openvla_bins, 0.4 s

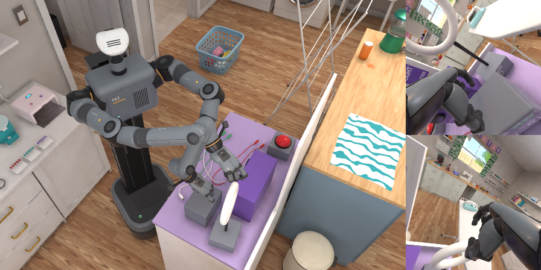R 117 153 1277, 20 71 68, 59 46 -66, 16, tips 17 24 108, 26 69 109, 6 44 75, -13 40 67. L 10 274 1584, 17 44 88, -85 -39 36, 37, tips 17 -10 114, 27 -82 115, 6 -44 75, -13 -41 67. Base. Camera 2421, 1 -63 -78

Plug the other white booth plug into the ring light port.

128 128 128 128 128 128 42 128 128 128 128 128 128 128 128 128 128 128 128 128 128 128 128 128 128 247 127 155 131 130 98 125 128 91 160 127 109 161 128 128 128
